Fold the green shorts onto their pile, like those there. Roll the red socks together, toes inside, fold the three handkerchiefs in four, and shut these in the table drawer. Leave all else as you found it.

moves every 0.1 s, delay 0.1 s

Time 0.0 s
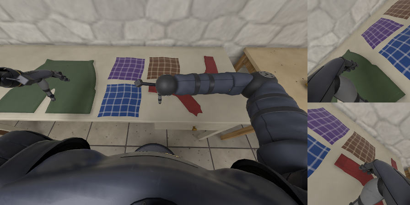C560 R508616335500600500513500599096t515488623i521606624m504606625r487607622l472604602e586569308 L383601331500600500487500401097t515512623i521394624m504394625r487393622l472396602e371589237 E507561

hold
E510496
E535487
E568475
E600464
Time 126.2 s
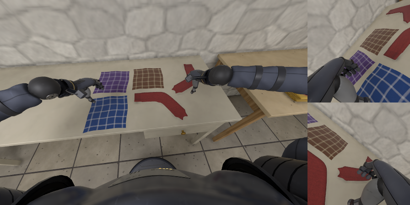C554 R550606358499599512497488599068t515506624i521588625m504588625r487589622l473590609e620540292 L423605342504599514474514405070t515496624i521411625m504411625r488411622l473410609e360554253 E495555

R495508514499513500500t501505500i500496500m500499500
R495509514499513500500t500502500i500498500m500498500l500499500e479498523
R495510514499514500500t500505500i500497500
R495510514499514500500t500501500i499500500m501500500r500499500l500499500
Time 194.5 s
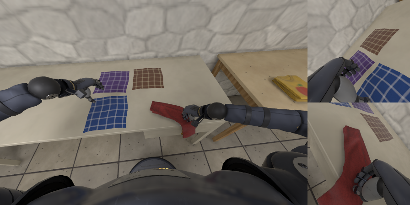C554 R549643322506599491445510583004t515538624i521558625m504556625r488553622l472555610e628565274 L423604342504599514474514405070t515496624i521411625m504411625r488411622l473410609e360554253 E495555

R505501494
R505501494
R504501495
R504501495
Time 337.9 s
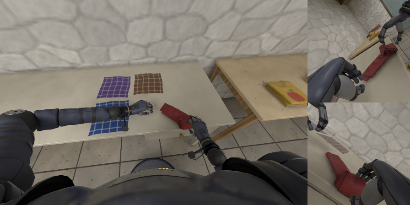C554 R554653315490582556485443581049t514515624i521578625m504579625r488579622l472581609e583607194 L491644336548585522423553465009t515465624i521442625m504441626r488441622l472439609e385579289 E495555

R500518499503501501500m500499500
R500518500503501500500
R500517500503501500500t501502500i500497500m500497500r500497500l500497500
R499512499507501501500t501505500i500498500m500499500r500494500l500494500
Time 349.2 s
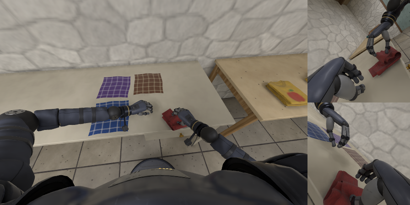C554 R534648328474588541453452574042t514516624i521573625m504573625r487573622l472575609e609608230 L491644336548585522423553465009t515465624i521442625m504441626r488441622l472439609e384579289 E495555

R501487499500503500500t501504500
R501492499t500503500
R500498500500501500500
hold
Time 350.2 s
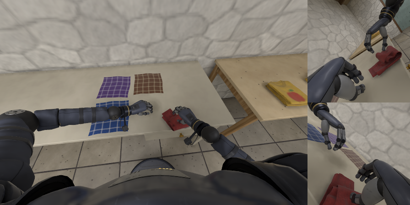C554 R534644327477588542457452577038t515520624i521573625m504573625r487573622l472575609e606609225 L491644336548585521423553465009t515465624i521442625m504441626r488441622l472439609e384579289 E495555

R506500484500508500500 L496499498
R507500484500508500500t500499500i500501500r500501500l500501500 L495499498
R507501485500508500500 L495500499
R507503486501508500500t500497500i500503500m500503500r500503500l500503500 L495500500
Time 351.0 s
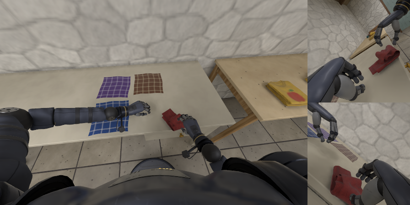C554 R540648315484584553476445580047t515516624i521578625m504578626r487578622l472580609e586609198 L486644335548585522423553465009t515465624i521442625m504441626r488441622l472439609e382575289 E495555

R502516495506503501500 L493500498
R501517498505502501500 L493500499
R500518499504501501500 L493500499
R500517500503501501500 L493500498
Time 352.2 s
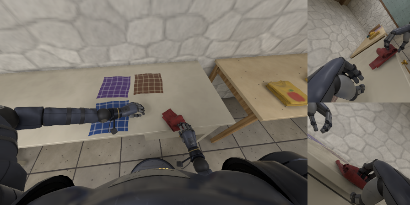C554 R540661313483561577486421560039t515522624i521576626m504576625r487573622l473575610e562614194 L477644333548585522423553465009t515465624i521442625m504441626r488441622l472439609e378569287 E495555

R499502498510503502500i500494500m500495500 L495500499
R500501499507502502500i500498500m500499500r500496500l500497500 L495500499
R500500499505502501500t500507499i500496499m500498499r500496500l500497500 L495500499
R500499499503502501500t500504500i500494500m500494500r500495500l500496500 L496500499
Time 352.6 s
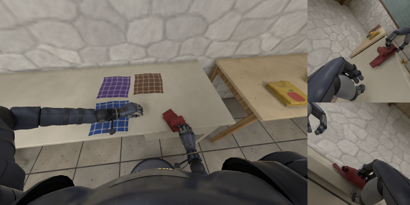C554 R540661313484551584491414550034t515524624i521573626m504574625r487570622l472572610e556615195 L475644332548585522423553465009t515465624i521442625m504441626r488441622l472439609e377567286 E495555

R499498499501502500500t500503500m500495500l500497500 L497500499e500497501
Ri500495500m500495500 L497500499e500497501
R500499500500501500500t500502499i500497499m500499499r500496499l500496500 Le499497500
Rt500507499i500495499m500498499
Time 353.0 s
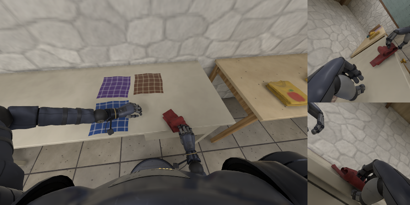C554 R540660313486550585492413549026t515528624i521569626m504569625r487566622l472568610e554615195 L474644332548585522423553465009t515465624i521442625m504441626r488441622l472439609e377566287 E495555

Rt500501500i500497500m500499500r500496500l500496500
Rt500504499i500495499m500498500
Rt501508498i499492498m500496499r500497500l500498500
Rt501509498m500496499
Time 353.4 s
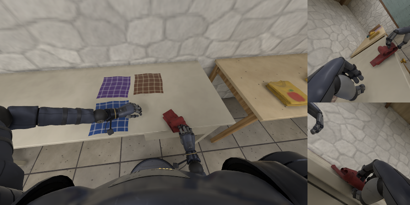C554 R540660313486550586492413549018t515533623i521566625m504567625r487564622l472564610e554615195 L474644332548585522423553465009t515465624i521442625m504441626r488441622l472439609e377566287 E495555

Rt501506499
Rt500502500i500495499r501497499l500498500
Rt500499500i500496499m500498500
Rt500498500i500497499r500497500
Rt500498501i500498500m500499500
Rt500498501
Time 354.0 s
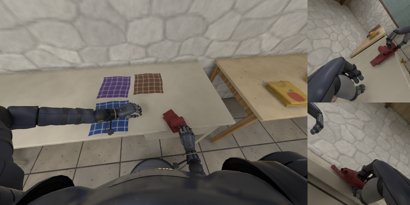C554 R540660313486550586492413549018t515532624i521565625m504565625r487561622l472562610e554615195 L474644332548585522423553465009t515465624i521442625m504441626r488441622l472439609e377566287 E495555

R500501500499500500500t500501500i500497500
R500499500496500499500t501507498i500494498m500497499r500497499l500499500
R500497500493500499500t501510497i500492498m500496499
R500496500491500499500t501510497i500492498
R500496500491500499500
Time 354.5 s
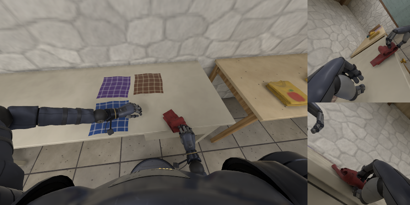C554 R540659313487556582491417555013t516536623i521563625m504563625r487560622l472561610e555613193 L474644332548585522423553465009t515465624i521442625m504441626r488441622l472439609e377566287 E495555

R500498499495500499500t501508497m500497499
R500499500i499493498l500499500
Rm500497499
Rt501508498
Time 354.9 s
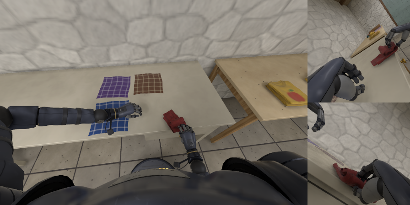C554 R540659313487561578490421560011t515536623i520563625m504563625r487559622l472560610e556612192 L474644332548585522423553465009t515465624i521442625m504441626r488441622l472439609e377566287 E495555

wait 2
Ri500492498m500497499r501498500
R500499500498499500500t501509497
R500493502492497498500
R500488503486496497500m501497499l500499500
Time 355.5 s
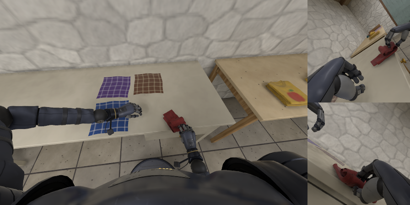C554 R540658313487565575488424564011t515537623i521562625m504562624r488559622l472560610e560612191 L474644332548585522423553465009t515465624i521442625m504441626r488441622l472439609e377566287 E495555

R499487504484495496500 L501500500
R499487504484495496500
R498487505484495496500r500499500
R498489505483495496500
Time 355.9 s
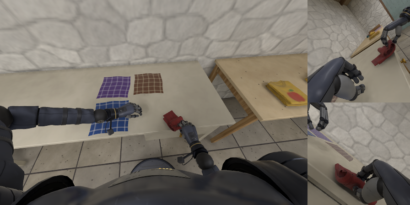C554 R539653314486582556479442579010t516537623i521561625m505561624r488558622l472559609e577610195 L474644332548585522423553465009t515465624i521442625m504441626r488441622l472439609e377566287 E495555

R498490506483495495500
R497490507484496495500
R496491508484496495500i500493498
R496492508483496494500
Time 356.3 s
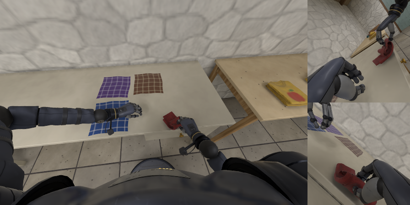C554 R538649316489594533470465589010t516537623i521561625m505561624r488558622l472559609e592613210 L474644332548585522423553465009t515465624i521442625m504441626r488441622l472439609e377566287 E495555

R496493509483496494500m500497500
R495494509484496494500
R495496509484496493500r500499500
R495498509484497493500t500510497i499493498l501499500
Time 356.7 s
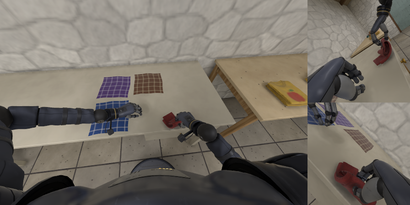C554 R536647319497600509463491592009t516536623i521561625m505560625r488557622l472559609e596618232 L474644332548585522423553465009t515465624i521442625m504441626r488441622l472439609e377566287 E495555

R495498509484497493500
R495498509484496493500r500499499
R495499510484496492500t501511497i500493498m500497499r500498499
R494499510484497492500
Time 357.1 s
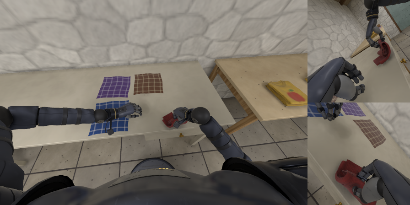C554 R534646322508599485458517589009t516536623i520560625m504560625r488556621l473558609e592622253 L474644332548585522423553465009t515465624i521442625m504441626r488441622l472439609e377566287 E495555

R494499510484497493500i500492498r500499500l500499500
R494500511484496493500m500497499r500499500
R493502511485495492500t500512496
R492503512486495492500i500492498l500499500
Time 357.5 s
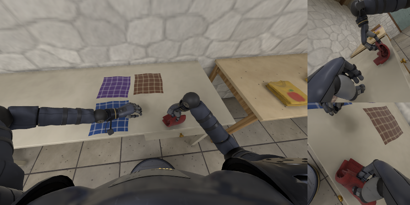C554 R532646326520591463457542580009t516536624i521560625m504559625r488555622l473557609e583621271 L474644332548585522423553465009t515465624i521442625m504441626r488441622l472439609e377566286 E495555

R491504512486495492500m500497499r500499500e483491537
R492506513487494492500e489486536
R493507512490493493500i499492497e493485532
R493507511493492495500t500513496m500497499r500499500e496485526
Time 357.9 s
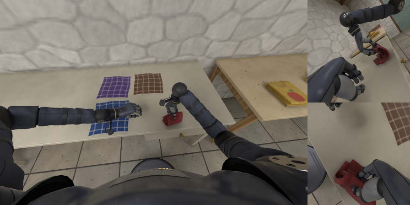C554 R529648331534579449456561566008t516536624i521559625m504559625r488555622l473556609e578616286 L474644332548585522423553465009t515465624i521442625m504441626r488441622l472439609e377566286 E495555

R493508510497491498500e499487520
R494508508499492500500e502489514
R497505504500495500500r500499500l500499500e503494507
hold
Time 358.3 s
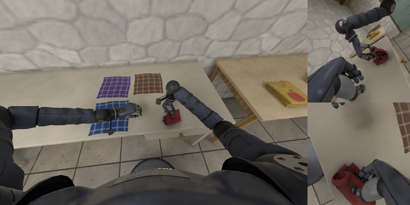C554 R527651334542576451451565558008t516536624i520560625m504559625r488554622l473556609e578612293 L474644332548585522423553465009t515465624i521442625m504441626r488441622l472439609e377566287 E495555

Ri500491498
hold
Ri500491497
Rt500514495i500491497m500496499r500499500
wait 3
Rl500499500
hold
hold
R500501500505501505500
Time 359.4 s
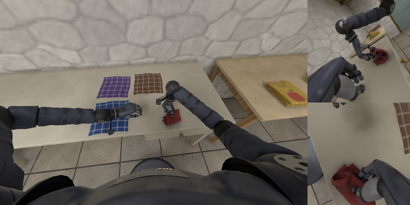C554 R527651335542577451450564559008t516536624i521559626m504558625r487554622l473554609e578612293 L474644332548585522423553465009t515465624i521442625m504441626r488441622l472439609e377566287 E495555

R500501500511501509500
R501500499513501511500
R501499499513501511500
R502500500512501511500
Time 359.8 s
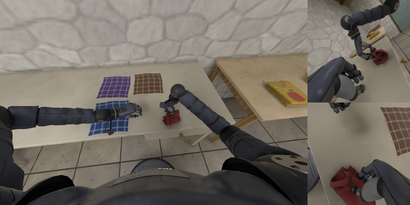C554 R526651335529589466443545569008t516536624i521560626m504558625r487554622l473554609e586614285 L474644332548585522423553465009t515465624i521442625m504441626r488441622l472439609e377566287 E495555

R501501499512501511500r500499499
R501501499513501510500
R501500499513501510500
R501501498513501511500r500499500
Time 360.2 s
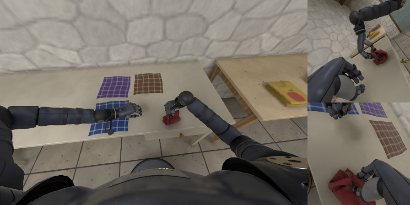C554 R526652335514598483439522576008t516537624i521560626m504559625r487554622l473554609e594615274 L474644332548585522423553465009t515465624i521442625m504441626r488441622l472439609e377566287 E495555

R501501498512501510500
R501501498510500508500
R501500499507500506500
R500500500505500505500t500509497i499492497m500497498r500501500l500502500
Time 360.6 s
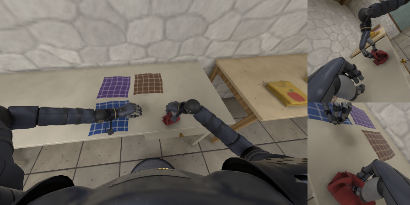C554 R526652335501600498438502579008t516537624i521560626m504559625r487554622l473554609e599615264 L474644332548585522423553465009t515465624i521442625m504441626r488441622l472439609e377566287 E495555

R500500501505500504500t499501499i500497498m500500499r500505500l500506500
R500500501505500503500t499496501i500500499m500502500r500508500
R499500501504500503500t499494501i500502500m500504500r500508500l500508500
R499500501504500503500t499494501i500503500m500505500r500506500l500507500
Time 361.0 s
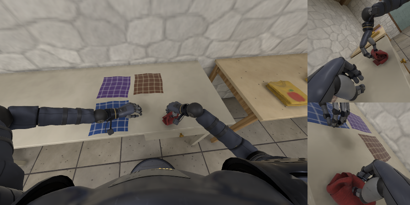C554 R526652336496600505438494578014t515533624i521562626m504561625r487561622l472561609e601615260 L474644332548585522423553465009t515465624i521442625m504441626r488441622l472439609e377566287 E495555

R499500502504500503500t499495500i500504500l500506500
R499500502503500503500t500494500i500505499m500503500r500503500l500505500
R499500502503500503500t500494500i500503500m500502500r500503500
R498499502504500503500t500493499i500503500m500503500r500504500l500504500
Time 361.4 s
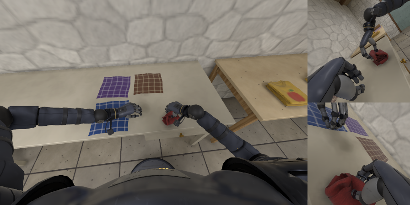C554 R525651337492599510439487578026t515526625i521567625m504566625r487566622l472568609e601615258 L474644332548585522423553465009t515465624i521442625m504441626r488441622l472439609e377566287 E495555

R498499502504500503500t500493499i500503500m500504500r500505500l500504500
R498499502505500504500t500494499i500503500m500504500l500504500
R499499502506500505500t500494500i500504500m500505500r500505500l500505500
R499498501507500506500t500495500
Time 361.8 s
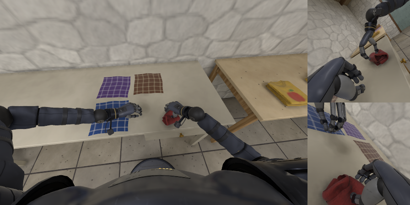C554 R524651338486597518440477576037t515519623i521571625m504571625r487571622l472573610e602615255 L474644332548585522423553465009t515465624i521442625m504441626r488441622l472439609e377566287 E495555

R499496501509500507500t500494500i500504500m500504500r500504500l500504500
R499494501508500506500i500503500m500503500
R499492501506501505500t500497501i500503500r500503500l500503500
R500488500503503503500t500499501
